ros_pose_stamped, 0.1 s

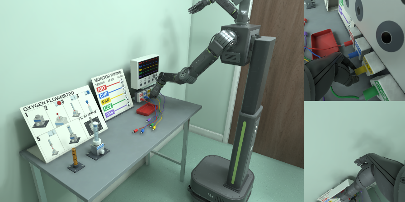R 522 -225 711, 29 90 -34, 82 -41 -40, 81, tips 13 -10 103, 18 89 104, 3 90 105, -11 90 102, -24 88 86. L 614 176 42, 49 -35 -80, 4 -91 42, 4, tips 8 -28 104, 13 -54 105, 5 -37 58, -8 -34 52, -18 -33 47. Base. Camera -409 1519 736, 56 -73 -40, -79 -61 1
right_pose: {position: {x: 0.5216, y: -0.2253, z: 0.7107}, orientation: {x: -0.749, y: -0.327, z: -0.382, w: 0.431}}
right_gripper: {position: 0.0806}
right_thumb: {thumb_x: 0.0125, thumb_y: -0.0104, thumb_z: 0.1033}
right_index: {index_x: 0.0178, index_y: 0.0890, index_z: 0.1043}
right_middle: {middle_x: 0.0033, middle_y: 0.0896, middle_z: 0.1053}
right_ring: {ring_x: -0.0106, ring_y: 0.0899, ring_z: 0.1022}
right_little: {little_x: -0.0237, little_y: 0.0878, little_z: 0.0858}
left_pose: {position: {x: 0.6136, y: 0.1765, z: 0.0421}, orientation: {x: 0.946, y: 0.073, z: 0.241, w: 0.203}}
left_gripper: {position: 0.0045}
left_thumb: {thumb_x: 0.0078, thumb_y: -0.0284, thumb_z: 0.1038}
left_index: {index_x: 0.0134, index_y: -0.0536, index_z: 0.1052}
left_middle: {middle_x: 0.0048, middle_y: -0.0373, middle_z: 0.0585}
left_ring: {ring_x: -0.0081, ring_y: -0.0336, ring_z: 0.0517}
left_little: {little_x: -0.0180, little_y: -0.0330, little_z: 0.0468}
base: {forward: 0.0000, left: 0.0000, turn_left: 0.000}

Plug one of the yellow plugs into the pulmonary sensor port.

right_pose: {position: {x: 0.5254, y: -0.2253, z: 0.7092}, orientation: {x: -0.749, y: -0.327, z: -0.382, w: 0.431}}
left_pose: {position: {x: 0.6086, y: 0.1772, z: 0.0409}, orientation: {x: 0.947, y: 0.072, z: 0.239, w: 0.203}}
left_gripper: {position: 0.0278}
left_thumb: {thumb_x: 0.0140, thumb_y: -0.0124, thumb_z: 0.1040}
left_index: {index_x: 0.0123, index_y: -0.0663, index_z: 0.1045}
left_middle: {middle_x: 0.0047, middle_y: -0.0372, middle_z: 0.0600}
left_ring: {ring_x: -0.0081, ring_y: -0.0342, ring_z: 0.0554}
left_little: {little_x: -0.0175, little_y: -0.0325, little_z: 0.0484}
base: {forward: 0.0004, left: 0.0000, turn_left: 0.000}
